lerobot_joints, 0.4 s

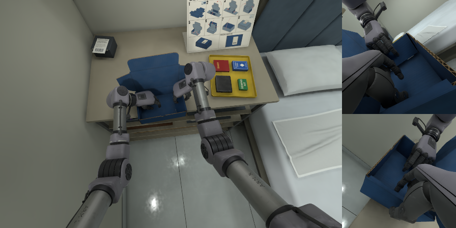R joints 36 -8 66 26 -99 -82, 568 -118 854, 0 -8 -100, -2 100 -8, 20, tips 15 23 124, 23 72 126, 5 44 74, -11 40 66, -27 37 60. L joints 31 -7 63 49 -83 -81, 563 29 824, 5 -33 -94, -12 93 -33, 15, tips 15 -26 124, 22 -69 126, 5 -43 74, -11 -40 66, -27 -38 59. Torso joints 489. Base. Head -9 69. Camera 216 -8 1576, 36 -5 -93, -15 -99 0
{"right_j1.pos": 36.3, "right_j2.pos": -7.8, "right_j3.pos": 65.6, "right_j4.pos": 26.3, "right_j5.pos": -99.4, "right_j6.pos": -81.7, "right_grip.pos": 21, "right_thumb_x.pos": 15.3, "right_thumb_y.pos": 23.1, "right_thumb_z.pos": 124.2, "right_index_x.pos": 22.7, "right_index_y.pos": 72.0, "right_index_z.pos": 126.2, "right_middle_x.pos": 5.0, "right_middle_y.pos": 43.8, "right_middle_z.pos": 74.2, "right_ring_x.pos": -11.3, "right_ring_y.pos": 40.1, "right_ring_z.pos": 65.8, "right_little_x.pos": -27.0, "right_little_y.pos": 37.5, "right_little_z.pos": 59.7, "left_j1.pos": 30.6, "left_j2.pos": -7.4, "left_j3.pos": 63.2, "left_j4.pos": 49.3, "left_j5.pos": -83.2, "left_j6.pos": -80.7, "left_grip.pos": 15, "left_thumb_x.pos": 15.3, "left_thumb_y.pos": -26.2, "left_thumb_z.pos": 123.9, "left_index_x.pos": 22.4, "left_index_y.pos": -68.5, "left_index_z.pos": 125.6, "left_middle_x.pos": 5.0, "left_middle_y.pos": -43.2, "left_middle_z.pos": 73.8, "left_ring_x.pos": -11.3, "left_ring_y.pos": -40.0, "left_ring_z.pos": 66.1, "left_little_x.pos": -27.1, "left_little_y.pos": -38.0, "left_little_z.pos": 59.2, "t1.pos": 488.8, "forward.pos": 0.0, "left.pos": 0.0, "turn_left.pos": 0.0, "pan.pos": -8.6, "tilt.pos": 68.8}

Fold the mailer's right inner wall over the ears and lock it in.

{"right_j1.pos": 36.2, "right_j2.pos": -9.8, "right_j3.pos": 65.6, "right_j4.pos": 20.0, "right_j5.pos": -100.1, "right_j6.pos": -82.7, "right_grip.pos": 12, "right_thumb_x.pos": 15.4, "right_thumb_y.pos": 30.9, "right_thumb_z.pos": 124.5, "right_index_x.pos": 22.5, "right_index_y.pos": 70.1, "right_index_z.pos": 126.2, "right_middle_x.pos": 5.0, "right_middle_y.pos": 43.6, "right_middle_z.pos": 74.3, "right_ring_x.pos": -11.4, "right_ring_y.pos": 40.0, "right_ring_z.pos": 65.7, "right_little_x.pos": -27.0, "right_little_y.pos": 37.5, "right_little_z.pos": 59.8, "left_j1.pos": 30.1, "left_j2.pos": -7.2, "left_j3.pos": 62.0, "left_j4.pos": 49.9, "left_j5.pos": -82.4, "left_j6.pos": -82.1, "left_grip.pos": 36, "left_thumb_x.pos": 11.0, "left_thumb_y.pos": -6.1, "left_thumb_z.pos": 125.2, "left_index_x.pos": 22.7, "left_index_y.pos": -69.1, "left_index_z.pos": 125.7, "left_middle_x.pos": 5.0, "left_middle_y.pos": -43.4, "left_middle_z.pos": 73.6, "left_ring_x.pos": -11.5, "left_ring_y.pos": -39.7, "left_ring_z.pos": 65.6, "left_little_x.pos": -27.2, "left_little_y.pos": -38.0, "left_little_z.pos": 59.3, "t1.pos": 487.8, "forward.pos": 0.0, "left.pos": -0.1, "turn_left.pos": 0.0, "pan.pos": -8.5, "tilt.pos": 68.8}
